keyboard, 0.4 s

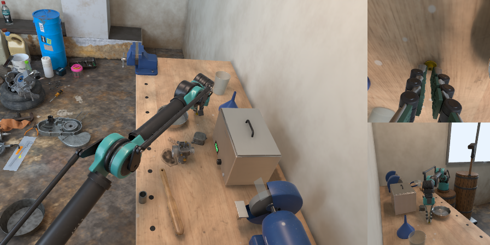R 186 877 1084, 9 89 44, -98 0 19, 8. Camera 903, 9 66 74, 99 -13 0

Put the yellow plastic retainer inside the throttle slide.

> a13 r47 s34 x2
